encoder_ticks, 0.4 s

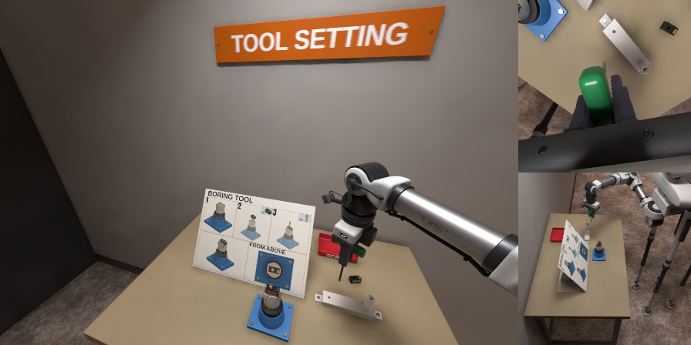R joints 85 110 -79 109 -67 94 -18, 639 -198 237, 0 0 -100, 71 -70 0, 17. Torso joints 664. Base. Camera 262 5 640, 91 5 -41, 5 -100 0
3013,3300,1153,3288,1285,3113,1840,17,664,0,0,2048

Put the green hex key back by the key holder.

3042,3307,1112,3219,1272,3099,2310,0,664,0,0,2048
